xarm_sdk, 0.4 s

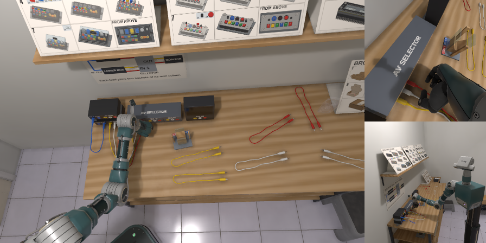R 407 -595 54, 44 19 -88, -58 -68 -44, 11, tips 17 29 106, 17 65 108, 7 44 74, -10 41 65, -22 40 58. Base. Camera -218 -510 1276, 37 -20 -91, -65 -76 -10
arm.set_servo_cartesian([406.9, -595.4, 54.2, -153.6, -10.9, -45.9])
arm.set_gripper_position(93)
arm.move_thumb(17.1, 29.0, 106.3)
arm.move_index(17.4, 65.2, 107.9)
arm.move_middle(6.6, 43.8, 73.8)
arm.move_ring(-10.4, 40.6, 64.9)
arm.move_little(-22.0, 39.8, 58.2)
base.move(0.0, 0.0, 0.0)

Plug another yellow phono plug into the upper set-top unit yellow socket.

arm.set_servo_cartesian([381.6, -578.7, 71.7, -153.6, -12.0, -45.2])
arm.set_gripper_position(95)
arm.move_thumb(17.1, 29.3, 106.5)
arm.move_index(17.2, 64.9, 107.8)
arm.move_middle(6.6, 43.9, 74.0)
arm.move_ring(-10.4, 40.6, 65.0)
arm.move_little(-21.0, 39.8, 59.2)
base.move(0.2, -0.1, 0.0)
